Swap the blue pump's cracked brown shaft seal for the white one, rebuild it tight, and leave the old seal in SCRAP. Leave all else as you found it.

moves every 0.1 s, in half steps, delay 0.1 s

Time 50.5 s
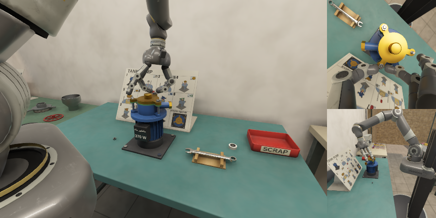C521 R492542408491597476402487487013t500481657i530606671m500518660r470605671e492438333

R499500502492596477500i500511491r500514490
R499498502492596477500i500508494r500510492
R503500500490594476500r500505496
R502500501490594476500r500502498
R500500500492594477500r500504496
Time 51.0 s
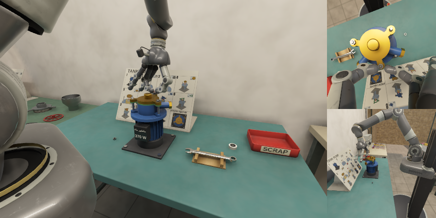C521 R493543408490596476432512572014t500481658i530624657m500518660r470622660e486436335

R501500498493594475500r500503497
R501500498490594476500r500503497
R500500500490594476500r500504496
R502500501492596477500r500504496
R501500498492596477500
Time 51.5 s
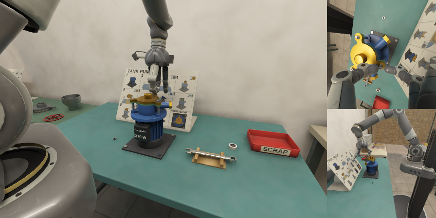C521 R493543408491596475520526594014t500480658i530624657m500518660r470622660e479434338

R501500498490594476500
R500500500490594476500r500503497e486496502
R500498500493594475500
R502498497492594477500
R500500497490594476500r500503497
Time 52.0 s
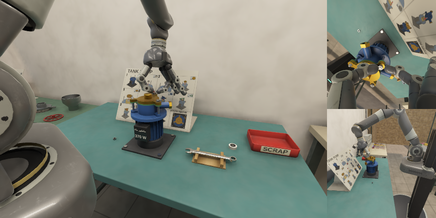C521 R493543408491597476595516527014t500480658i530624657m500518660r470621660e473433339

R500500500490594476500
R500500500492596477500
R500500497492596477500r500503497
R498500499490594476500
R500500500490594476500
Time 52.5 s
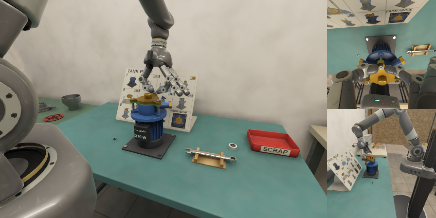C521 R493543407490597476583495445014t500480658i530624657m500518660r470620661e469432341

R500500500490594476500r500503497
R498498499492588477500
R497498500495552487500r500503497
R500500500498516496500r500503497
Rr500503497
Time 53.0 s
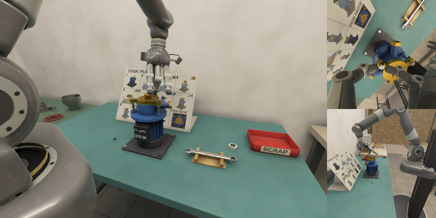C521 R493542407490597476518478404014t500480658i530624657m500518660r470618663e464432343

Rr500503497
Rt500504500m500496500r500508493
Rt500505500m500495500
Rt500505500m500495500
Rt500504500m500495500
